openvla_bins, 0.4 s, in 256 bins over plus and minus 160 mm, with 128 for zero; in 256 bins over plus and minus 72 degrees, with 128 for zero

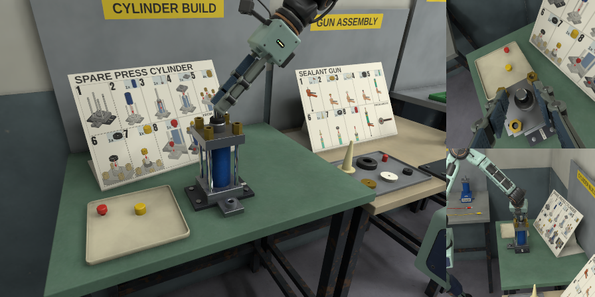R -1 -101 589, -65 73 24, -16 -43 89, 42. Base. Camera 400, -1 -90 -44

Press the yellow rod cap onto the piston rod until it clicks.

130 123 126 128 128 128 78 128 128 128
